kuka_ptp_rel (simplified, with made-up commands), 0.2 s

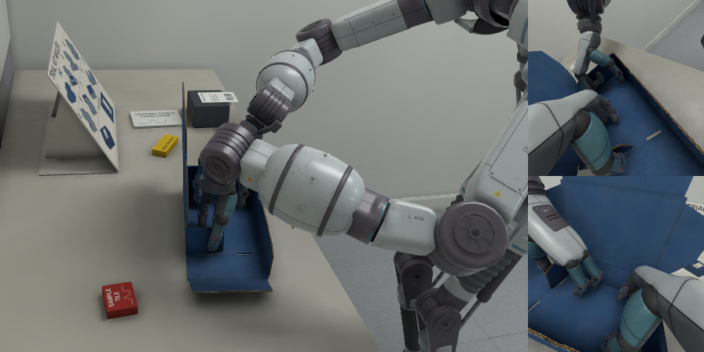R joints 71 32 -79 101 27 -56 83, 698 57 22, -1 37 -93, 100 2 -1, 52, tips 22 7 153, 22 104 154, 9 55 92. L joints 57 35 -37 87 68 -82 -60, 722 210 35, 10 19 -98, -6 98 19, 70, tips 17 -21 152, 34 -104 150, 5 -119 150. Torso joints 509. Base. Camera 819 1204 772, -16 -85 -50, -99 13 10

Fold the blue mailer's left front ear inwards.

R: GRIP(36.5)
R: SET_thumb({thumb_x 0.7, thumb_y -1.8, thumb_z -0.1})
R: SET_index({index_x -0.2, index_y 1.1, index_z -0.3})
R: SET_middle({middle_x 0.0, middle_y -0.1, middle_z -1.9})
L: PTP_REL {A1 0.09, A2 0.30, A3 0.20, A4 0.50, A5 0.24, A6 -0.42, A7 0.26}
L: GRIP(69.1)
L: SET_thumb({thumb_x 0.2, thumb_y -0.6, thumb_z 1.0})
L: SET_index({index_x -2.6, index_y 5.8, index_z 2.0})
L: SET_middle({middle_x -0.1, middle_y 0.0, middle_z 1.1})
